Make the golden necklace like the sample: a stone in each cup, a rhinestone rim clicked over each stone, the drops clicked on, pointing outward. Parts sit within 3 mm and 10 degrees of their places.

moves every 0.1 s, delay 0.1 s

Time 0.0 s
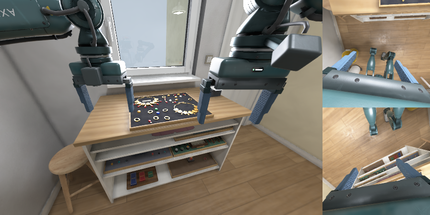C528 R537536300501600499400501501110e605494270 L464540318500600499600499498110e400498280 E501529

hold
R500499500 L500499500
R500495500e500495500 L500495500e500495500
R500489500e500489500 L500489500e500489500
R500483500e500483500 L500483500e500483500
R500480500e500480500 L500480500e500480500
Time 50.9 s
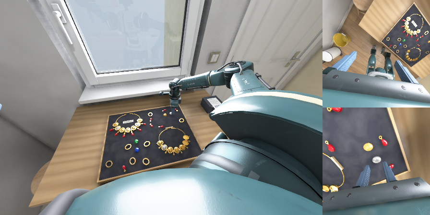C543 R520638384500600500503500600037e571546342 L414534276501600500578499563110e390492207 E461544

R500501501500500500500
hold
R500500500
hold
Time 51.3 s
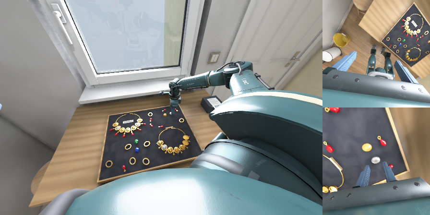C543 R520638385500600500503500600037e570546342 L414534276501600500578499563110e390492207 E461544

hold
R497506500500502500500
R493512500500503500500
R493513500500503500500
R496510501
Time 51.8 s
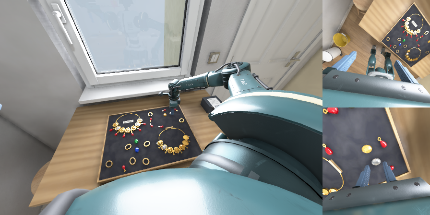C543 R519641385500600500506500600037e568547343 L414534276501600500578499563110e390492207 E461544

R499507500
R500505500
hold
hold
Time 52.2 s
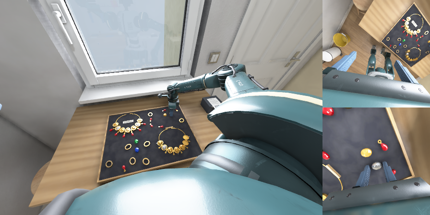C543 R518644385500600500507500600037e567549343 L414534276501600500578499563110e390492207 E461544

hold
R500500500500500500484
hold
hold
hold
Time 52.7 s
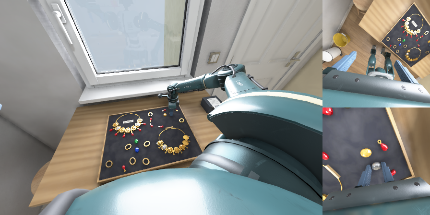C543 R518644385500600500507500600028e567549343 L414534276501600500578499563110e390492207 E461544

hold
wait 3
R500493500
R500487498
R502485491500495500500
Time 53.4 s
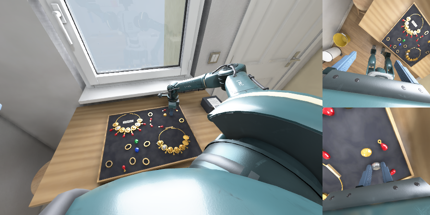C543 R518643385500600500507500600027e567549343 L414534276501600500578499563110e390492207 E461544

R506487481500489499500
R510488466500481499500
R514490452500473500500
R517493444499468500500
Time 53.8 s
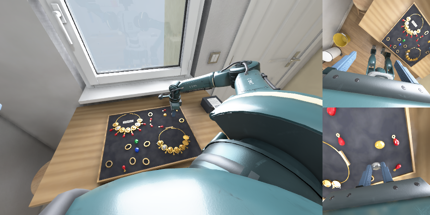C543 R521637374500600501487499599027e575545340 L414534276501600500578499563110e390492207 E461544

R518495442499467500500
R517499441499467499500
R517503442500468499500
R517506443499469500500
